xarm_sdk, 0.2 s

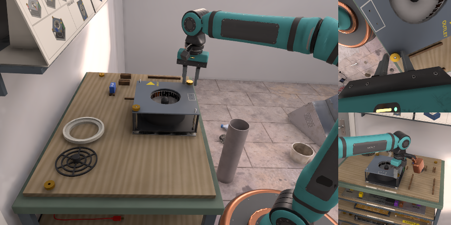R 488 -292 123, -1 1 -100, 99 -14 -1, 34. Camera 528 585 560, 3 -83 -56, -99 -8 7
arm.set_servo_cartesian([488.4, -291.6, 123.4, -179.5, -0.5, 82.2])
arm.set_gripper_position(265)

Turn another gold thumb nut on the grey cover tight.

arm.set_servo_cartesian([488.7, -291.7, 122.9, -179.9, -0.3, 114.7])
